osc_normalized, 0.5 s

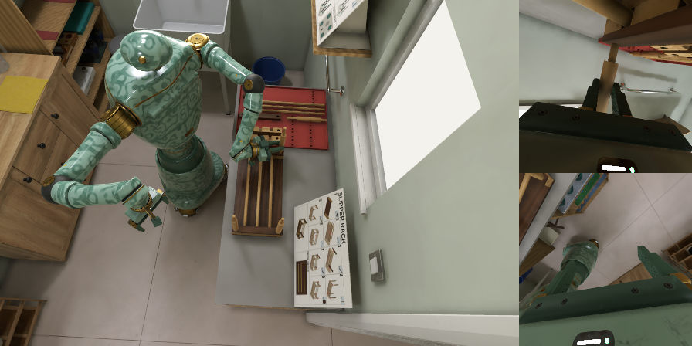R 404 -424 310, 0 0 -100, 0 -100 0, 110. L 569 169 121, 58 79 -22, -81 59 0, 22. Base. Camera 849 -488 1297, -21 37 -90, 83 56 3

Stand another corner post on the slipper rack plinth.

[0.000, 0.000, 0.000, 0.000, 0.000, 0.000, -1.00, 0.003, 0.000, -0.066, 0.000, 0.000, 0.000, 0.99, 0.000, 0.000, 0.000]
